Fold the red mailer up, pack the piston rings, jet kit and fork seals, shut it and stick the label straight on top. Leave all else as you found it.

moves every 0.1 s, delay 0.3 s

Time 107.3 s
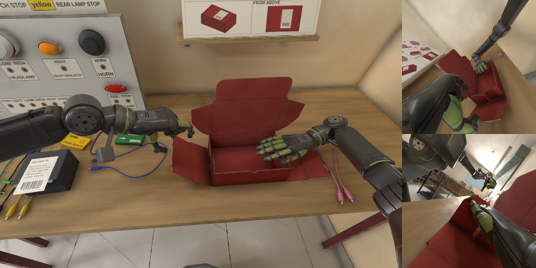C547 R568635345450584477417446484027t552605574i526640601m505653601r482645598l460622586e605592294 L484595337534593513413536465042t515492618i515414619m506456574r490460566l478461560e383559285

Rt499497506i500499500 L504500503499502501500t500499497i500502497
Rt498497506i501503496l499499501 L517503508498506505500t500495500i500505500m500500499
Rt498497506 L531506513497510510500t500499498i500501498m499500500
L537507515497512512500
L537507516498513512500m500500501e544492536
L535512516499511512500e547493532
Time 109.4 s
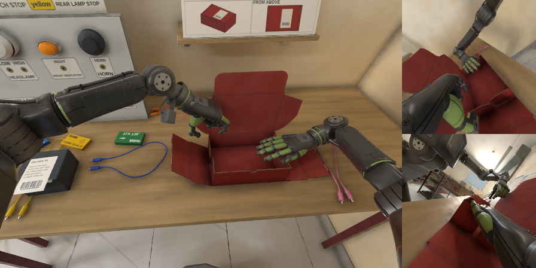C547 R568635345450584478417446484026t550606574i526640601m505653601r482645598l461622586e605591294 L505602350512599502401512488036t515488614i515417616m506456574r490460565l479461559e416558309

Rt499496506l500498502 L463490490502489487500i500500501e457508462
Rt500496507i500503496 L467491492502490488500t501501501
R500514497 L481495495501494493500
hold
R500515498t501495506l500499501
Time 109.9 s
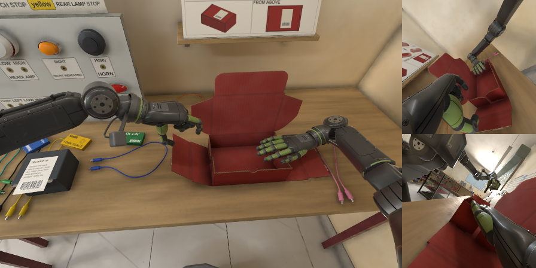C547 R568635345450584477417446484026t550606574i527640601m505653601r482645598l460621586e605592294 L487595341532594511410534471042t515492617i515414619m506456574r490460566l479461560e390559292

R500516497
Rt503494507l500500501
Rt501495507 Lt500503502i501497503m500500506
Rt500496507 Lt501508504i503490505m499497523
Rl499500500 Lt500515505i505487505m499475543
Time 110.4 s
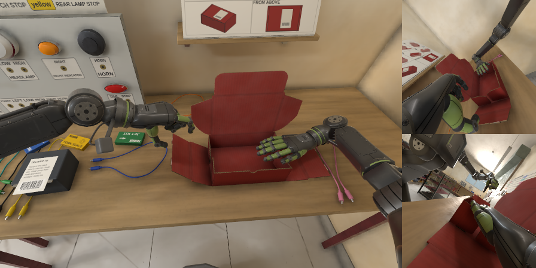C547 R567635345450583477417446484027t550606574i526640601m505653601r482645598l461621587e605592294 L484594340535593512413538469042t515492618i515414619m506456574r490460566l479461560e385561286

Rt499496507 Lt500516503i506485502m500443542
R500516497t500495507l499500500 Li506491501m501442526
Rt501495507l499500500 Lt501506500i504495500m501465506
Lt500502500m501486500
Rt500496507l499499501
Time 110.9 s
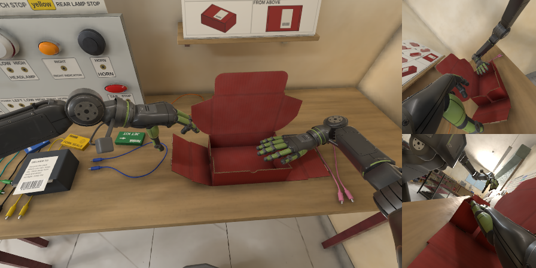C547 R568635345450584477417446484027t551606574i526641601m505653601r482645598l460623585e605592294 L484594340535593512413537469087t515509623i521396624m505418624r490460566l479461560e385561286

L499501501500499500500t499493501i500509501m500508500
Rt501495507 L493506498500496499500t499488501i500514501m500511499
Rl499499502 L487510495500492499500t500492501i500507501m500511500
L485512493501490498500t500494500i500504500m500505500
Rt503494507i500499500 L485512493501489498500t500494501i500503500m500503500
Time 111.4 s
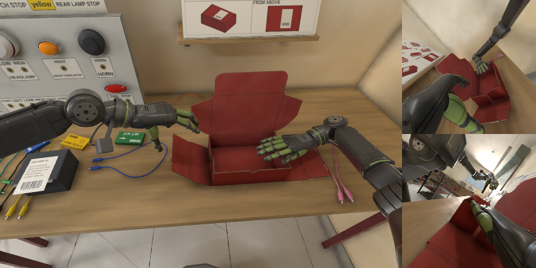C547 R568635345450583477417446484027t552605574i526641601m505653601r482645598l460624584e605592294 L484594340535593513413538468093t515508624i524400625m506400625r490460566l479461560e384561286

Rt504494507i500503496l499498502 L485512493501490499500t501481501i499510500m500508499r500500498l500500498
Rt503494507l499498503 L485511494501490499500t500493500i500502500m500504500r499500500l500500499
L486512494500490498500t500503499i500498499m500499500l500500501
Rt503494506l499499501 L487512494500491498500i500496500r500500501l500500501
Rt502495506l500498502 L489513495501492498500i500498500
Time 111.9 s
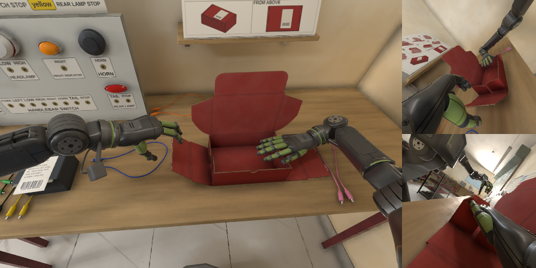C547 R568635345450584477417446484027t552605575i526639602m505653601r482645598l460624585e605592294 L475601336535591522422541453064t515491625i523412626m506411625r490460565l479461559e377561275

Rt501496506l500498502 L492514497502493497500t500495500i500506500m500505500
Ri500499500l499499501 L495516499503494497500t500494500i500511500m500510500
R501517496t500497505i501503496 L497517501504496496500t500494500i500505500m500505500
Rt501496505l499500499 L501518502504498495500t500495500i500505500m500505500
Rt502496505l499500499 L503520503504499495500t500499500i500501500m500500501
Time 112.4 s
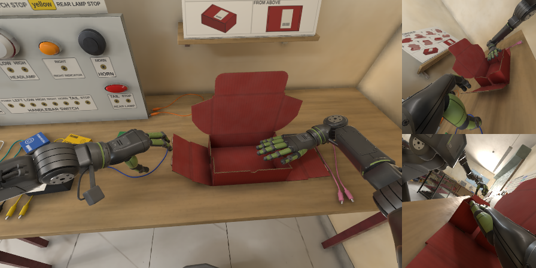C547 R568635345450584478417446484028t552604575i526641601m505653601r482645598l461621587e605592294 L468608333536589529432546442068t515495624i524412625m506412625r490460566l478461560e373566265

Rt502496505l499500499 L505520504505500495500t500489500i500507500m500506500r500500499l501500499
R501516496t503496505l499500498 L506519504505501495500t500499500i500501500m500501500r500500501l501500500
Ri500499500l499500498 L509517504505504494500t501485498i500508499m500508498r500500499l500500499
Rt501496504i500503496l499501497 L511515506504507494500t500497500i500505500m500505500r500500501l500500501
Rt502496504l499502496 L513513507504511494500t500497500i500505500
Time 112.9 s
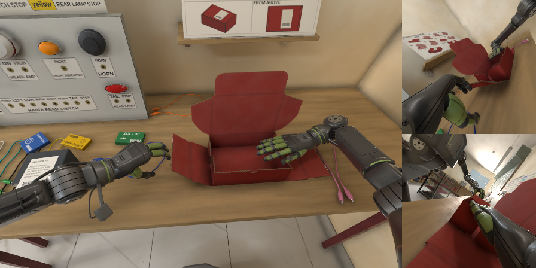C547 R568635345450584478417446484028t552605575i527641600m505653601r482645598l460622587e605591294 L469618334543582537439557445051t515486624i524420625m506419625r490460566l479461559e374578259

Rl499502495 L515511508504513495500i500500501m500499501
Rl499503494 L517508508503515495500t500491499i500504499m500503499r500500498l500500499
Ri500499500l499502495 L518506508502516495500t501481496i499509498m500508498r500500497l500500497
Rt502497505i500503496l499503494 L520501508502517496500t502478495i499511498m500511497r500500497l501500497
Rl498502494 L521495507502517497500t499510501i500494501m500497501r500500501l500500501
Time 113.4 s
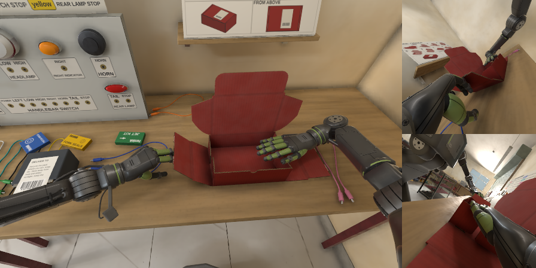C547 R568635345450584478417446484028t551605574i526641600m505653601r482645598l460624584e605591294 L476625337558574535437568462041t515480624i524426626m506424625r490460566l479461560e378579267

Rt500497504l498502495 L521491507501517497500t499518503m500492502l500500502
Rl498502494 L521488506500515498500t499519503i501490501m500489502
Rt500497505i500499500l499502495 L521486505500510499500t500509501i501495500m500491501
Rt499498505l499501496 L522486504500506499500t500506500i500496500m500491501
Rt498498505i501503496l499500497 L522487503t500504500m500493500
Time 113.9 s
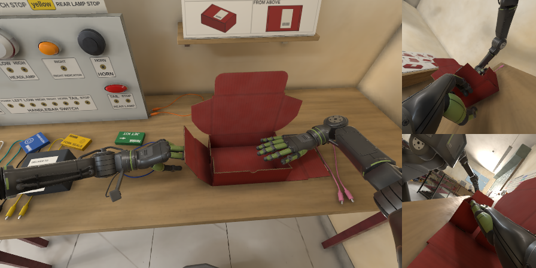C547 R568635345450584478417446484027t551606574i526641600m505653601r482645598l459627579e605592294 L487623339572568516434574485038t515478624i523425625m506426625r490460565l478461559e388572286

Rt498497505l499500497 L523487502500501500500t500504500i500496500m500493500
Rt500496505l499500498 L523487502500500501500
Rt499497506l499500498 L522487502500500502500t500504500i500495500m500494500
R500515497l499500498 L523489502500500504500
Rt498497506i500503496l499499499 L523494502499500507500t500504500i500494500m500495500
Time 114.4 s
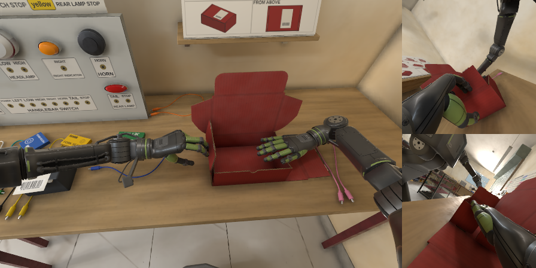C547 R568635345450584478417446484026t549606573i527640601m505653601r482645598l459629577e605592294 L498616341574567510434574490054t515487624i524420625m506416625r490460566l478461559e395569295

Rt499496506l500499499 L523500502498500512500i500494500m500498500
Rt501496506l500499499 L521504502498500515500i500494500m500503500
Rt499497506l500500499 L517507502498500517500m500504500
Rt499497506l499500498 L513509501497500518500t500498500i500502500m500505500
Rt500496506l499500498 L509510501497500519500t500494500m500501500
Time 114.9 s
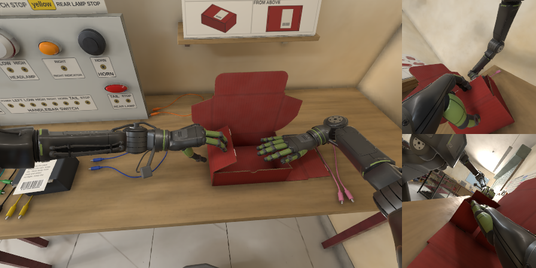C547 R568635345450584478417446484026t550606574i526640601m505653601r482645598l459628578e605592294 L510613342564577508424564489064t515491624i523414625m506410625r490460566l478461559e402562302

Rt501495506l499500498 L505510501498500518500t501484499i500509500m500505500r500499498l500500498
Rt502495507l499500498 L503510501498500516500t501489499i500505500m500502500r500500497
Rt500496507l499500498 L502510501498500514500t500493500
Rt499496507l499500498 L502510501498500511500m500502500r500500499
Rt501495507l499500498 L501510501498500509500t500495500i500504500m500504500
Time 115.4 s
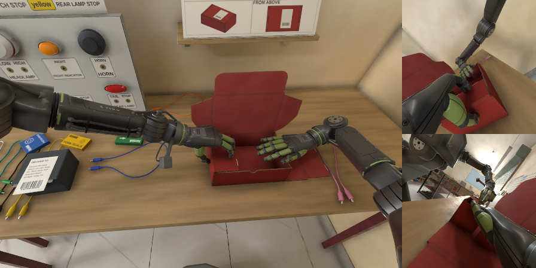C547 R568635345450584478417446484026t550606574i526641601m505653601r482645598l459628578e605592294 L513618342536593505408537487055t515486624i523418625m506415625r490459565l478461558e418542310

Rl499500498 L500508501499500508500t500494500i500504500m500504500
Rl499500498 L500507501499500507500i500504500m500504500
Rl499500498 L499506501499500507500t500495500i500504500m500504500
Rt501495507i500499500l499500498 L499506501499500507500t501495499i500504500m500504500
Ri500503496l499500498 L499505500499500506500t501495499i500504500m500504500
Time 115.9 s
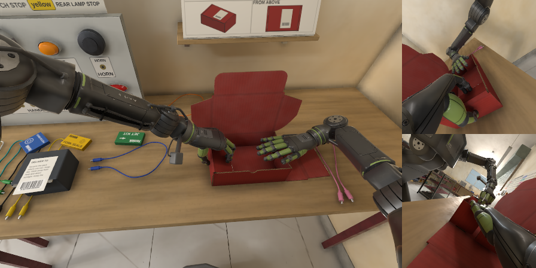C547 R567635345450584477417446484027t552605574i526641601m505653601r482645598l459628578e605592294 L512621342518598502403519486047t515482624i524421625m506419625r490460563l478461557e431530311

Rl499500498 L498504500499500505500t500495499i500504500m500504500e509495499
Rl499500498 L498503500499500503500e505499500
Rl499500498 Lt500496500i499503500m500503500e501500500
Rl499500498 Lt500496500i499504500
Rl499500498 Lm500503500
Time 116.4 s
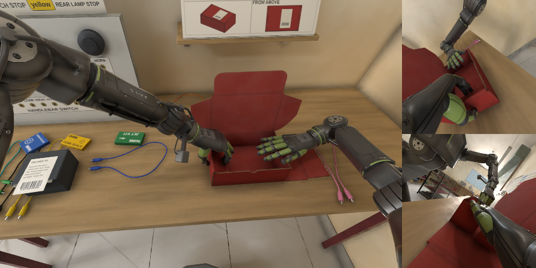C547 R567635345450584477417446484027t552605574i526640601m505653601r482645598l459628578e605592294 L511623342508600501401508486037t515477624i524426625m506424625r490459563l478461557e439525311

Ri500499500l499500498 Lt500495499i500504499m500504499
Ri501503496l499500498 Li500504499
Rl499500499 Li500504499
Rl499500499 Lt501494499
Rl499500498 Lt501493499i500504499m500503499l501499499
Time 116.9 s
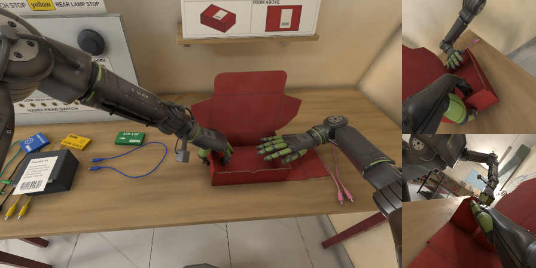C547 R567635345450584477417446484026t552605574i526639602m505653601r482645598l459628578e605591294 L511623342507600501401507486034t515476624i523427625m506426625r490459562l478461557e440524310

Rl499500498 Lt501492498i500505499m500504499
Ri500499500l499500498 Lt501491498r500500499
R499516496i500503496l499500498 Lt501490498i499505499m500504499l500500499
Rl499500498 L498502500t501489498i499506499m500504499
Rl499500498 Lt501488497m500505499e493505501
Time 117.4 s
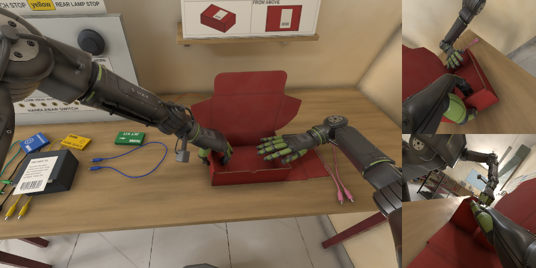C547 R567635345450584477417446484027t552605574i527641600m505653601r482645598l459628579e605592294 L511623342507600501401507486031t515475624i524429625m506428624r490459562l479460557e440524310

Rl499500498 L498501500t501487497i499506499m499505499
Ri500499500l499500498 L497501500499499499500t501486497i499507499m499505499l500500499
Ri500503496l499500497 Lt501485496m500505499r500500499
Rt500495508l499500497 L498501500t501485496i500507499m500506499
Rl499500497 L497501500t501483495i500508498m500506498
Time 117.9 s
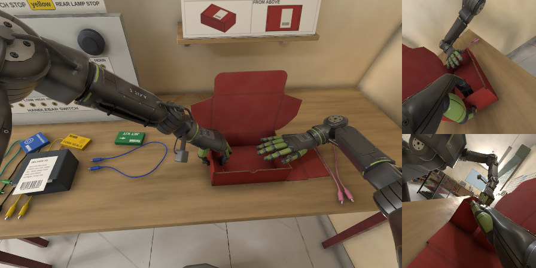C547 R567635345450584477417446484027t552605574i526641600m505653601r482645598l459628579e605591294 L510623342507600501401507486025t516471623i523432624m506431624r490459561l479460556e439524310

Rt501494508l499500497 L497501500500499498500t501482494i499508498m500507498
Rt502494507i500499500l499500497 L497501499500499495500t501482494i499508498m500507498
Ri501502497l500500497 L497500499500500489500t502481493i499508498l501499499
R499515496t501494507i501503496 L497500499501500484500t502479492i499508498m500506498r500501499
Rt500495508l500500498 L497500499502499482500t503477491m500506498
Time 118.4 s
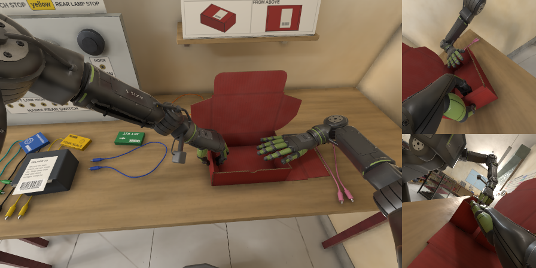C547 R567635345450583477417446484027t552605575i526641600m505653601r482645598l459628578e605591294 L509623342508600502402508485015t515467623i523438624m506436623r490458560l478460555e437525310

Rl500498503 L497500500502499482500t503476491i499508498m499506498l500500499
Rl500497504 L497500500502500481500t503475490i499509497m499508497r500500499
Rt499496507i500503496l500496505 L498500500501500481500t503474489i499511496m499509496
Rt500495507l500497504 L499499500502500482500t503473489i499512496m500511496
Rl500498503 L499499501502499484500i499513495m500512495
